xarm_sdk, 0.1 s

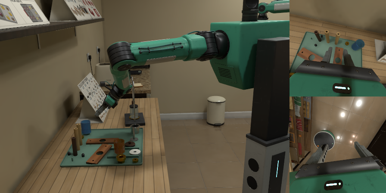R 374 -444 1349, 0 0 -100, 0 -100 0, 110. L 440 665 1041, 31 64 -71, 90 -43 0, 38. Camera -974 1066 1555, 86 -42 -29, -44 -90 -3
right.set_servo_cartesian([373.9, -444.4, 1349.2, -180.0, 0.1, 0.0])
right.set_gripper_position(850)
left.set_servo_cartesian([439.7, 664.9, 1041.0, 179.7, -44.9, 64.6])
left.set_gripper_position(291)

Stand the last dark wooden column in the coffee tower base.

right.set_servo_cartesian([374.1, -444.6, 1349.1, -179.9, 0.1, -0.1])
left.set_servo_cartesian([404.7, 710.5, 1019.5, 179.8, -44.6, 64.0])
